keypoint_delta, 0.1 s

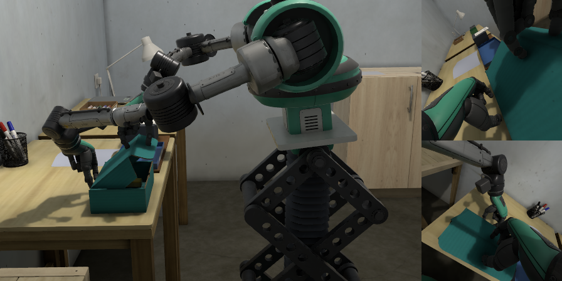R -205 368 1316, 11 99 -9, -99 11 -2, 26, tips 15 18 125, 15 75 126, 7 44 75, -10 40 66, -21 39 60. L -330 470 1308, 18 98 1, 1 1 -100, 26, tips 15 -19 125, 15 -75 125, 6 -43 74, -10 -40 66, -21 -39 60. Base. Camera 520, 0 27 96, 100 2 0

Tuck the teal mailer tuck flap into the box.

R529511498448510499457492499t500501500i500500499m500500500r500500500l500500500 L506500500500500503499501494t500500500i500500500m500500500r500500500l500500500 B500500500
